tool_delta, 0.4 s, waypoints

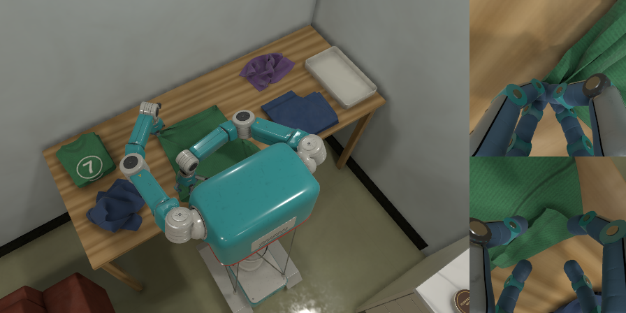R -211 1508 656, -12 99 -7, -85 -14 -51, 50, tips 0 -32 123, 31 0 123, 0 32 123, -31 0 123. L -376 1527 949, -6 99 12, 85 -2 52, 0, tips 0 5 115, 2 0 121, 0 -6 125, -10 0 124. Base. Camera 2351, 0 88 47, 100 0 0

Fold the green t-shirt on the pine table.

R500500505500500500500t500499499i500500500m500500500r500500500 L500500500t500486488i464500458m500544447r546500448
